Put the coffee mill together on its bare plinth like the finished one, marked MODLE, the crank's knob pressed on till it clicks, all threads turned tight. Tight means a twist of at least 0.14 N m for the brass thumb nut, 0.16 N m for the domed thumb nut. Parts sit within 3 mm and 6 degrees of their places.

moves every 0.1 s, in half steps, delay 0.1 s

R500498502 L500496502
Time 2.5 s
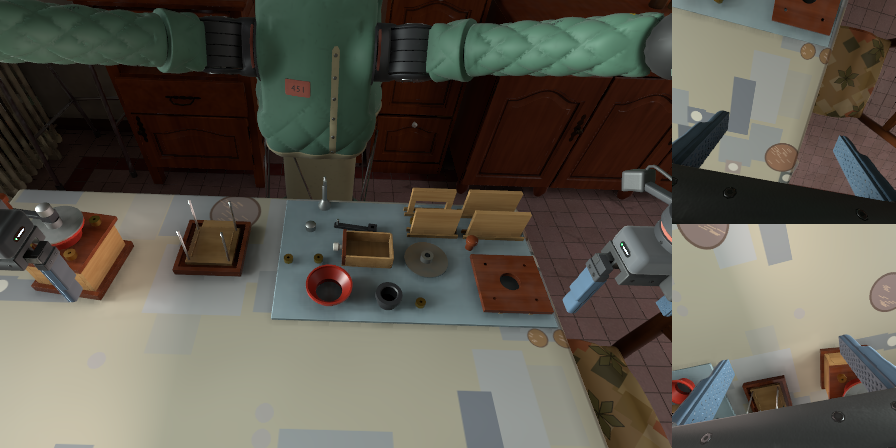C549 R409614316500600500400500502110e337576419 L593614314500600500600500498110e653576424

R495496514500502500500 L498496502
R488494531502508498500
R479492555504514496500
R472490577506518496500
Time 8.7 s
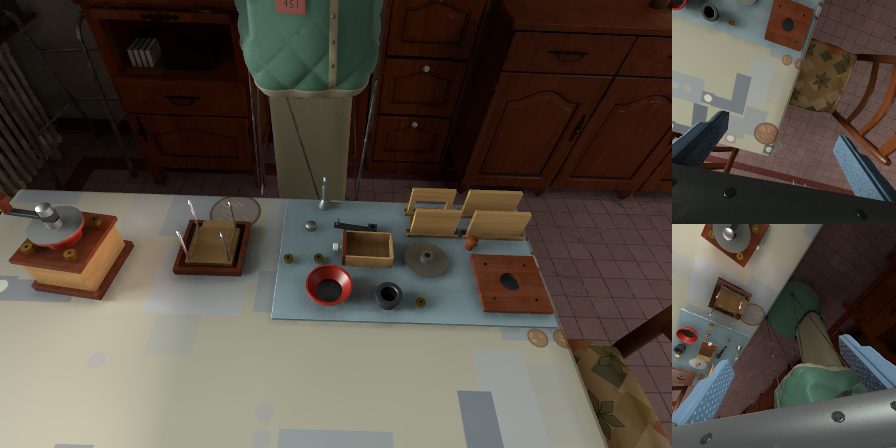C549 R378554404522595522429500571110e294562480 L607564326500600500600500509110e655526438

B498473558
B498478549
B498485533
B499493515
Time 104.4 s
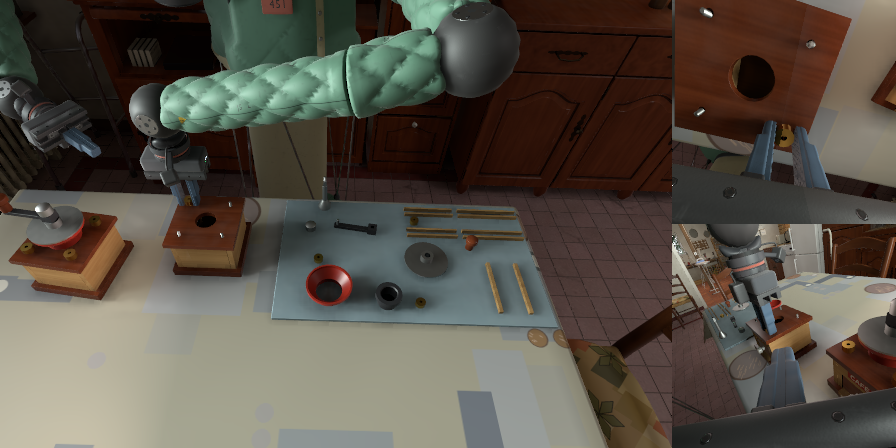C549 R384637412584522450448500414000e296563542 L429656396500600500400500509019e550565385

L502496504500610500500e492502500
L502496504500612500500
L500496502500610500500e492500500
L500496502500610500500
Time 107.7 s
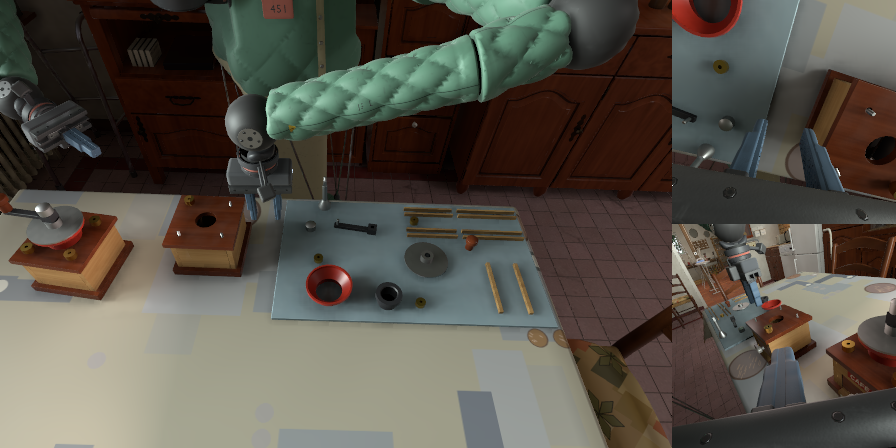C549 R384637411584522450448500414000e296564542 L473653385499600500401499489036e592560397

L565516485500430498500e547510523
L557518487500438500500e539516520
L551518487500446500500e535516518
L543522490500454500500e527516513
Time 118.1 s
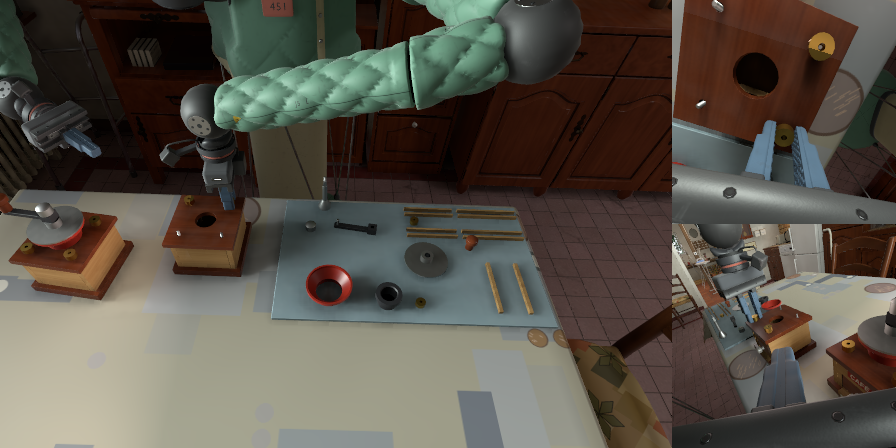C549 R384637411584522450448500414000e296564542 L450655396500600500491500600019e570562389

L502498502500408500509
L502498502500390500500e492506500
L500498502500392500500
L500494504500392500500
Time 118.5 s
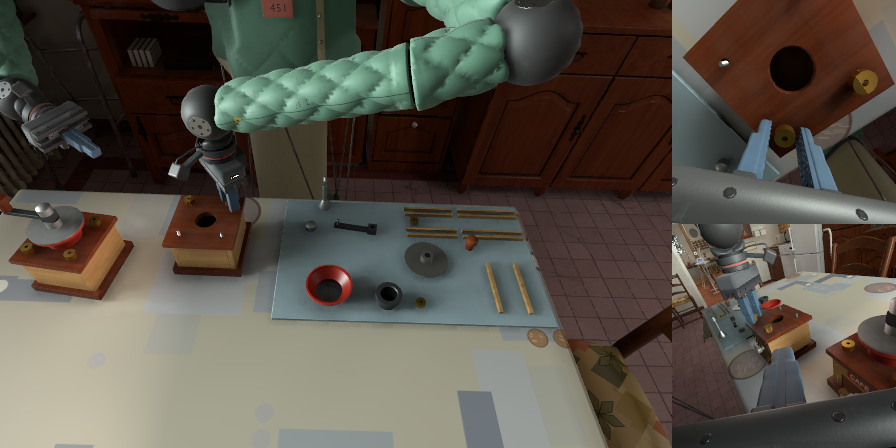C549 R384637411584522450448500414000e296564542 L450656396500600500432500574028e570562389

L502494502498390500500
L502498502500390500500e492506498
L502498502500392500500
L502498502500392500500
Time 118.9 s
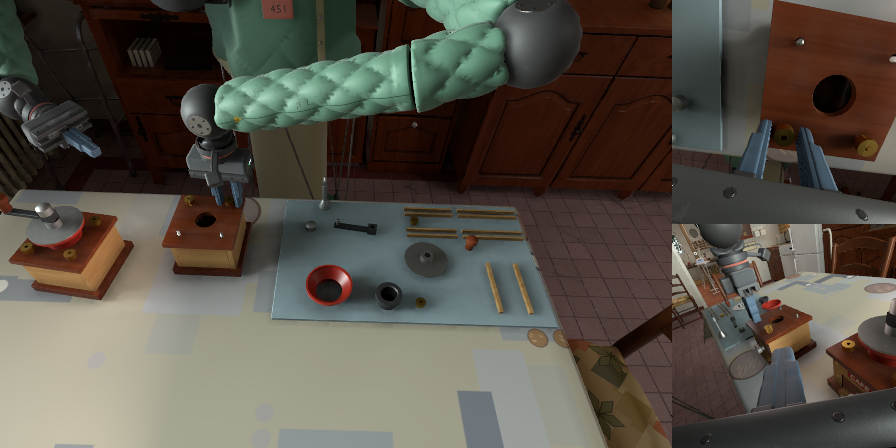C549 R384636411584522450448500414000e296565542 L450655396500600500400500500028e571563389

L502500504500392500500e496512498
L500498502500390500500
L500496502500390500500
L502496502500390500500e498508498
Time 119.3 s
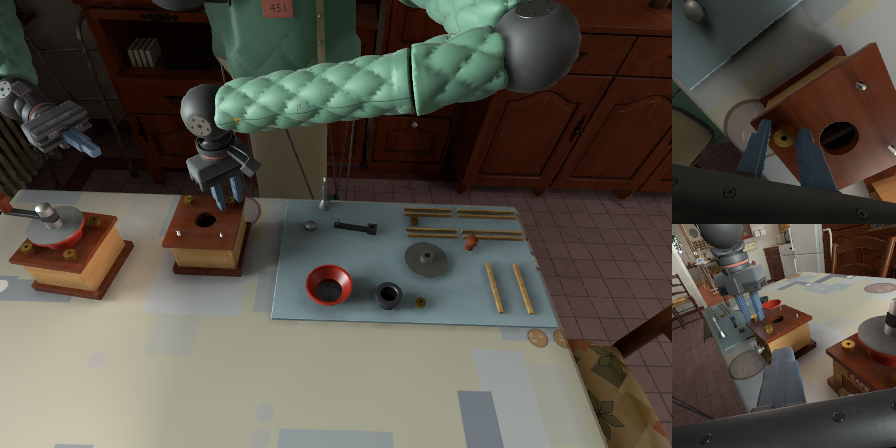C549 R384637411584522450448500414000e296564542 L450656396500600500432500427028e571565389

L502496502498390500500
L500498502500392500500
L500500504500392500500e498514498
L502496502500390500500
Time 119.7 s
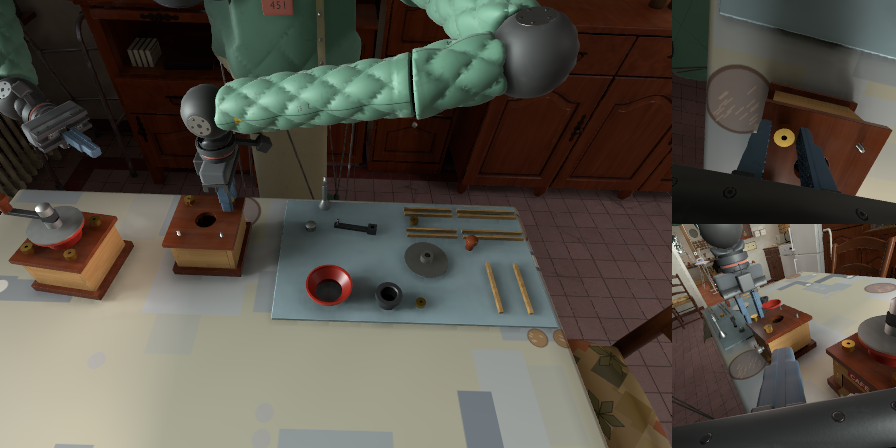C549 R384637411584522450448500414000e296564542 L450656396500600500509500400028e572567389

L502496502500390500500e496510500
L502498502500392500500
L502498504500392500500
L502496502500392500500
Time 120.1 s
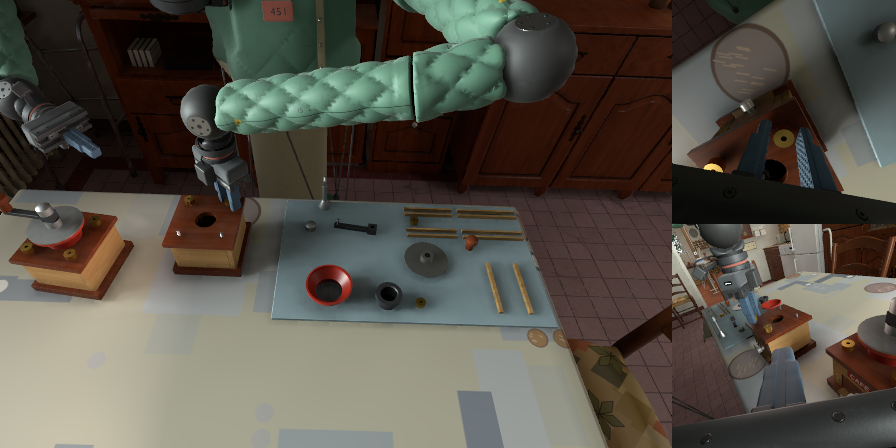C549 R384636411584522450448500414000e296565543 L450655396500600500579500439028e572569389

L502498502500390500500e498512498
L500496502498392500500
L500498502498392500500
L502500502500390502500e502522500
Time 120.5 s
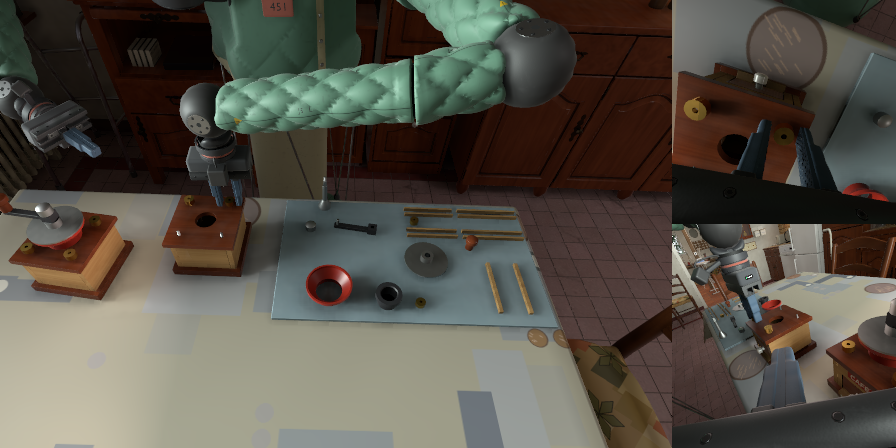C549 R384637411584522450448500414000e296564542 L450655396501600500598499517028e573571389

L502496502500392502500
L502498502500390500500e496512498
L502498502500398500500
L502496502500438500500
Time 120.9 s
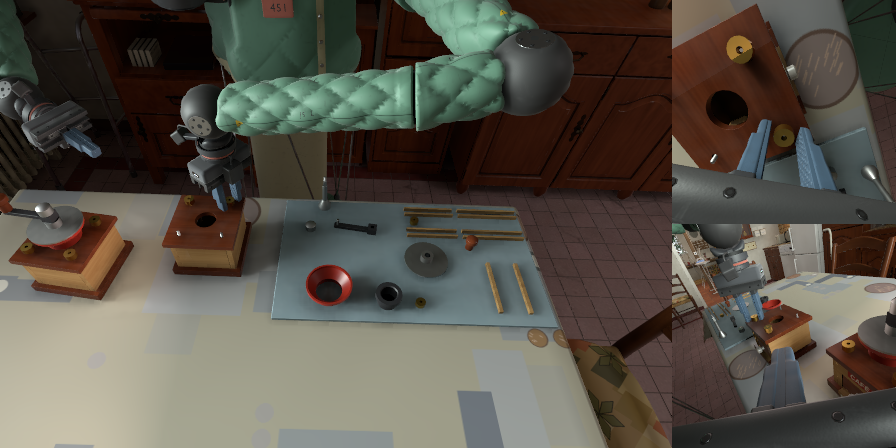C549 R384637411584522450448500414000e296564542 L450655396500600500555500584028e574574389

L502498502500476500500
hold
hold
L500496504500548500487
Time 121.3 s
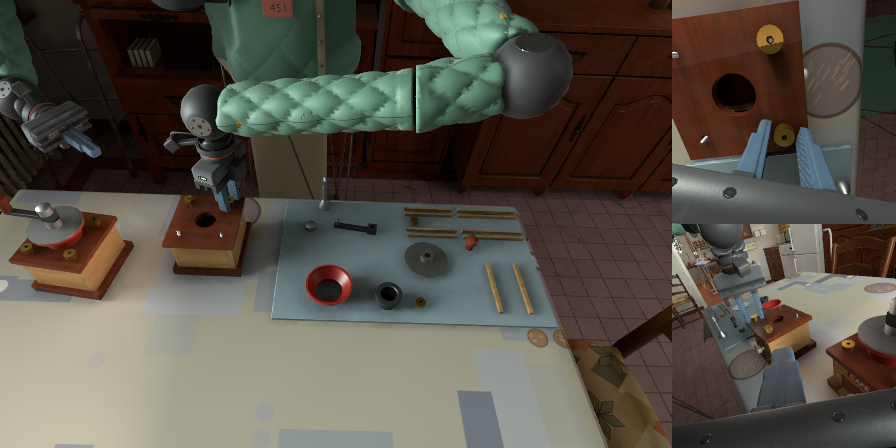C549 R384637411584522450448500414000e296564542 L450656396500600500538500593028e574576389

L500496504500594500500e490490497
L502498502500606500500
L502498502500608500500e492486498
L502498502500610500495
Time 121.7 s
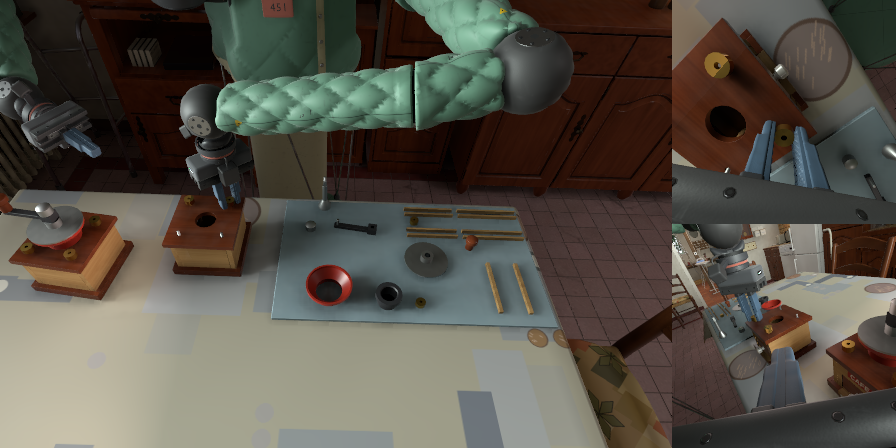C549 R384637411584522450448500414000e296564542 L450655396500600500586500551019e573574389

L502498502500608500500e494486498
L502498502500608500500
L502498502500608500500
L502498502500610500500e494490498
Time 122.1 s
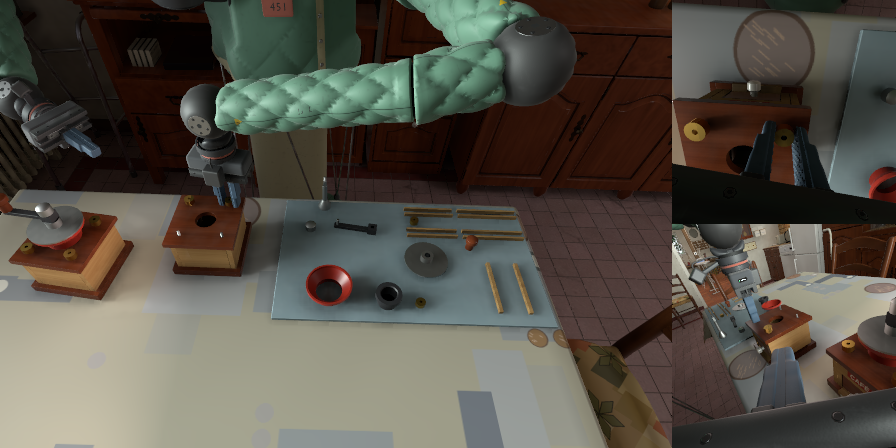C549 R384637411584522450448500414000e296564542 L450655396500600500596500471019e573570389

L502498502500612500500
L502498502500610500500
L502498502500608500500e492492500
L502498502500610500500
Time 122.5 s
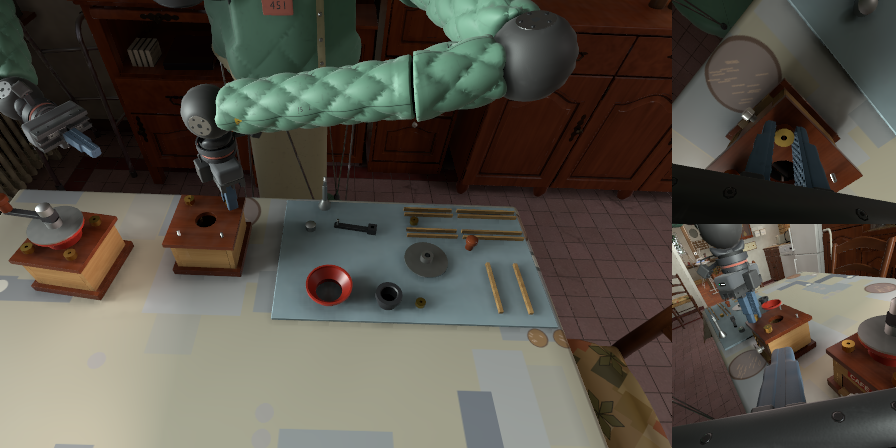C549 R384637411584522450448500414000e296564542 L450656396500600500543500410019e572568389

L500498502500610500500e492494498
L502498502500610500500
L502498502500610500500
L502498502500608500500e492496498
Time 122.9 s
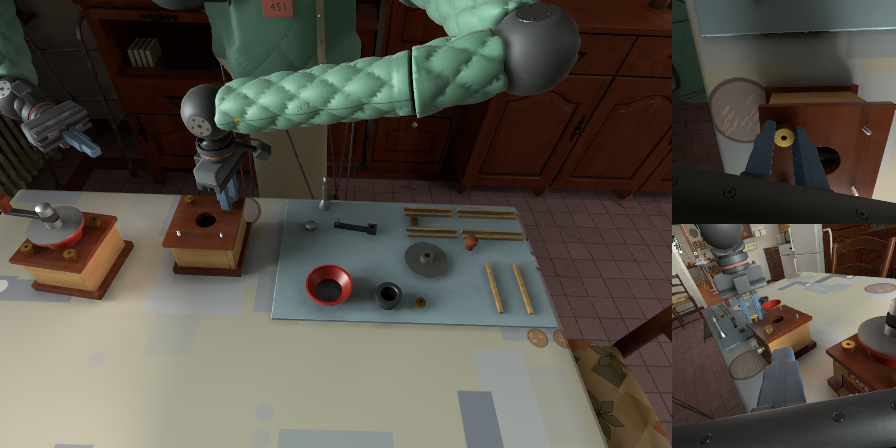C549 R384637411584522450448500414000e296564542 L450656396500600500463500407019e572566389

L502498502500610500500
L500498502500610500500
L500498504500608500500e490492499
L500498504500610500500
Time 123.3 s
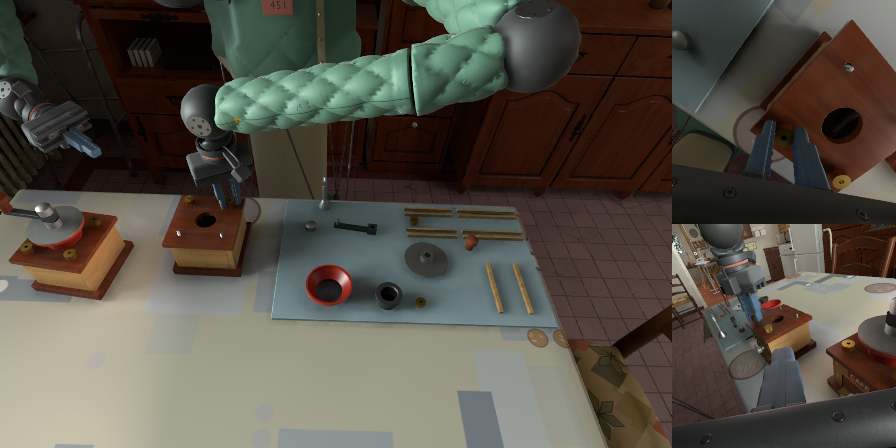C549 R384637411584522450448500414000e296564542 L450656396500600500406500465019e571565389

L500498502500608500500e494496498
L502498502500610500500
L502498502500608500500
L502498504500608500500e496498498
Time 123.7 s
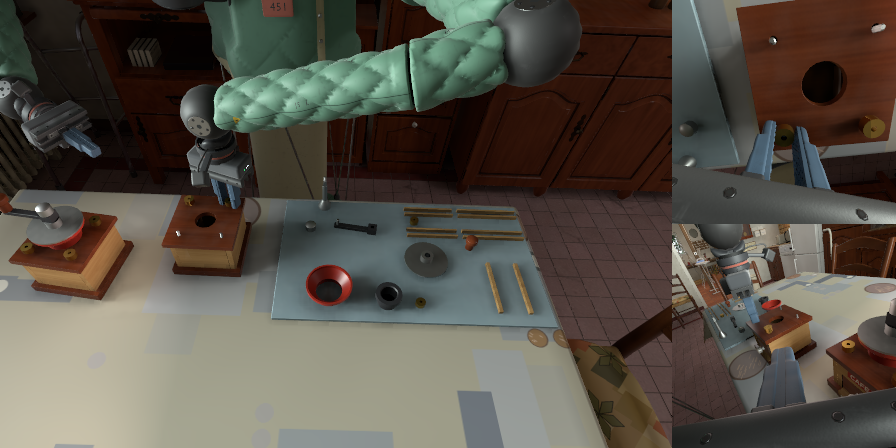C549 R384637411584522450448500414000e296564542 L450656396500600500411500545019e570563389

L502498504500610500500
L502498504500610500500
L502498502500602500500e492496500
L502498502500562500500
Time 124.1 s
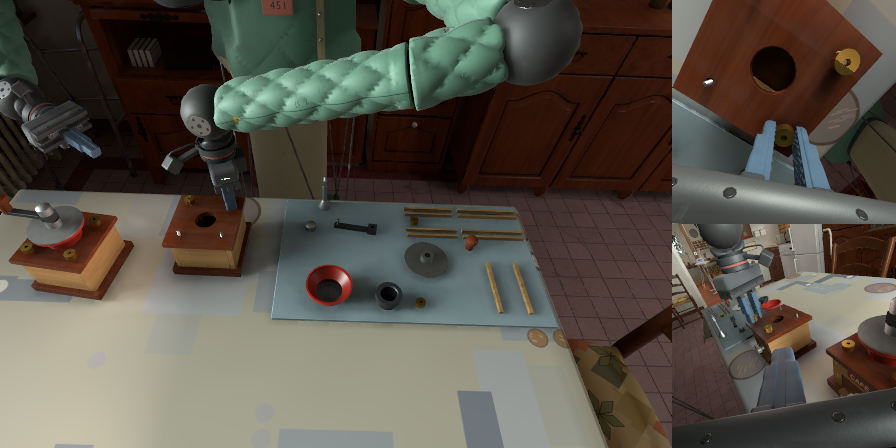C549 R384637411584522450448500414000e296564542 L450656396500600500472500596019e570562389

L502496502500524500500
hold
hold
L502496502500454500510
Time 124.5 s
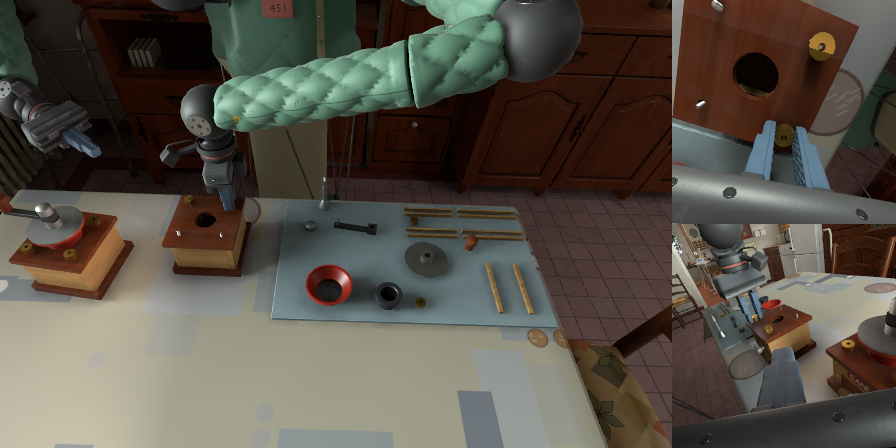C549 R384637411584522450448500414000e296564542 L450656396500600500491500600019e570561389

L502496502500408500509
L500496502500390500500e494508498
L500498502500390500500
L502498504500392500500
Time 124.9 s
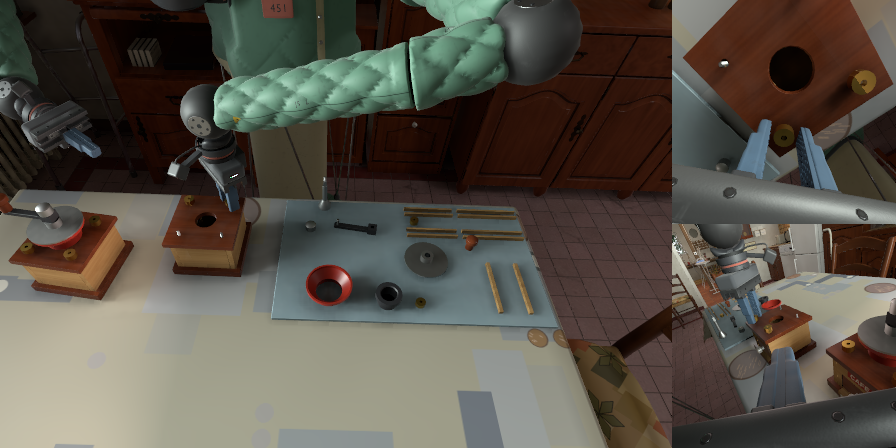C549 R384637411584522450448500414000e296564542 L450655396500600500432500573028e570562389

L502498502500392500500e498508498
L502498502500390500500
L502498502498392500500
L502498504498390500500e498508498
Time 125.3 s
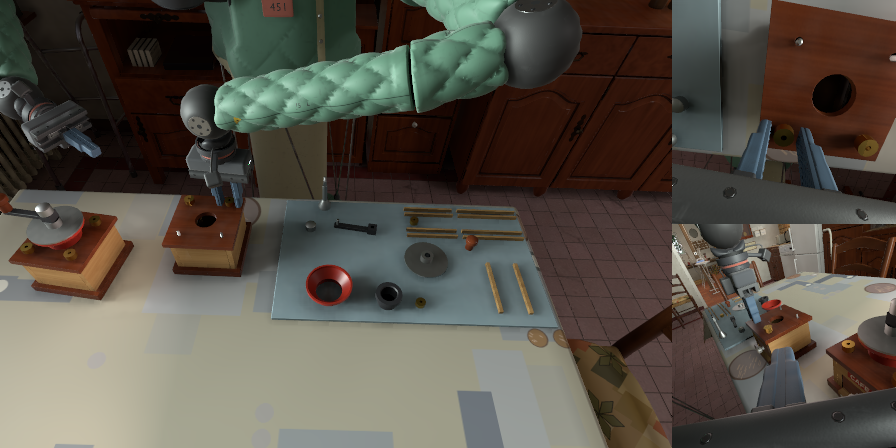C549 R384637411584522450448500414000e296564542 L450656396500600500400500501028e571563389

L500496502500390500500
L500498502500392500500e494508498
L502498502500392500500
L502496502500390500500
